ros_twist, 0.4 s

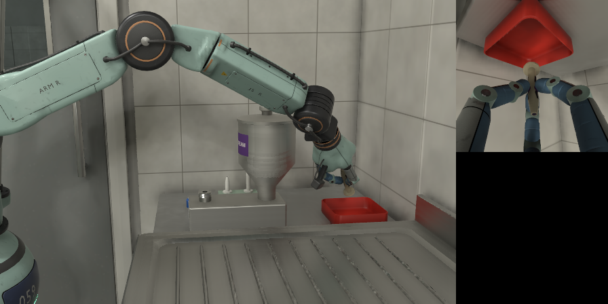R 729 245 117, 41 57 -71, -47 80 37, 8, tips 0 -12 146, 12 6 146, -9 6 145. Base. Camera 459 -824 412, 0 98 -21, 100 0 -1

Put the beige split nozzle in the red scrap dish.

twist: {linear: {x: 0.044, y: 0.046, z: -0.012}, angular: {x: 0.07, y: -0.09, z: 0.06}}
gripper: {position: 0.000}
thumb: {thumb_x: 0.003, thumb_y: 0.000, thumb_z: 0.000}
index: {index_x: -0.001, index_y: -0.001, index_z: -0.002}
middle: {middle_x: -0.003, middle_y: -0.001, middle_z: 0.002}
cmd_vel: {linear: {x: 0.000, y: 0.000}, angular: {z: 0.000}}
